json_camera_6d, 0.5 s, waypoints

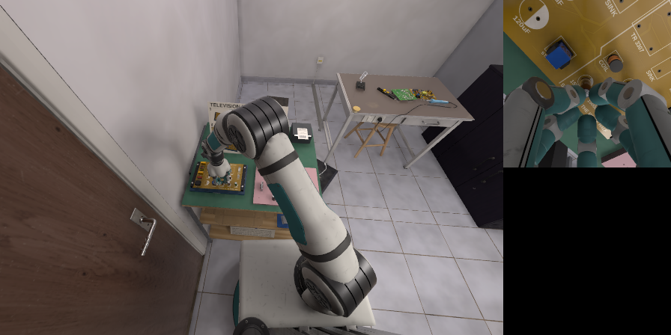R -149 59 954, 2 58 82, 100 6 -6, 16, tips 0 -16 146, 16 -5 147, 9 13 146, -10 13 146, -15 -5 146. Base. Camera 896, 0 -58 -82
{"arm": {"position": [-0.149, 0.059, 0.954], "rotation": [0.079, -0.816, 0.573, 0.997, 0.056, -0.059], "gripper": 0.016, "thumb": [0.000, -0.016, 0.146], "index": [0.016, -0.005, 0.147], "middle": [0.009, 0.013, 0.146], "ring": [-0.010, 0.013, 0.146], "little": [-0.015, -0.005, 0.146]}, "base": [0.000, 0.000, 0.000]}

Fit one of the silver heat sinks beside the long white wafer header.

{"arm": {"position": [-0.139, 0.046, 0.935], "rotation": [0.080, -0.807, 0.585, 0.997, 0.055, -0.060], "gripper": 0.015, "thumb": [0.000, -0.016, 0.147], "index": [0.016, -0.005, 0.147], "middle": [0.009, 0.013, 0.147], "ring": [-0.010, 0.014, 0.146], "little": [-0.014, -0.005, 0.146]}, "base": [0.000, 0.000, 0.000]}
